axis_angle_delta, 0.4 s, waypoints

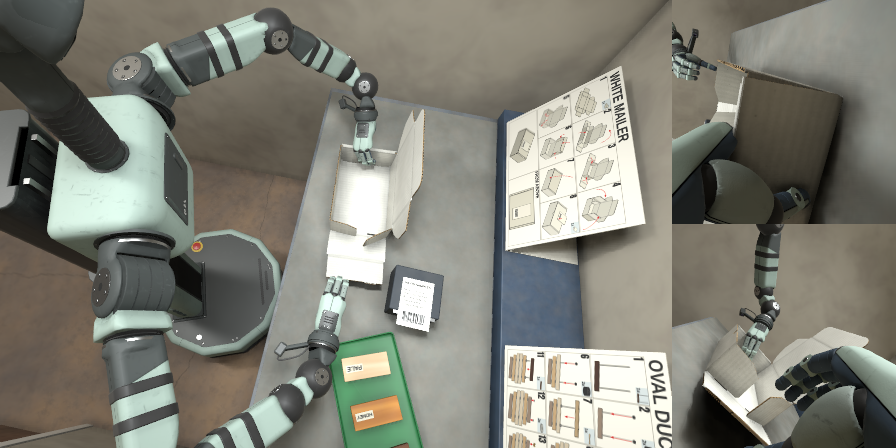R 409 -223 904, 26 56 -79, 32 72 62, 52, tips 12 7 105, 17 71 105, 4 71 105, -11 72 102. L 578 166 834, 34 -24 -91, 47 88 -5, 3, tips 13 -33 103, 14 -50 104, 3 -48 105, -11 -47 102. Base. Camera 347 -388 1744, 11 37 -92, 99 -16 5

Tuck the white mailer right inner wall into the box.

right position: 0.0 0.0 0.0; rotation: -0.97 0.14 -0.17 0.2; gripper: 5.2; thumb: 0.0 0.0 0.0; index: 0.0 0.0 0.0; middle: 0.0 0.0 0.0; ring: 0.0 0.1 0.0
left position: -1.0 0.4 -0.2; rotation: 0.04 0.00 -1.00 4.1; gripper: 0.0; thumb: 0.2 -2.8 -1.5; index: 0.3 1.7 -0.7; middle: 0.1 0.9 -0.5; ring: 0.1 0.3 -0.1
base: 0.0 0.0 0.0
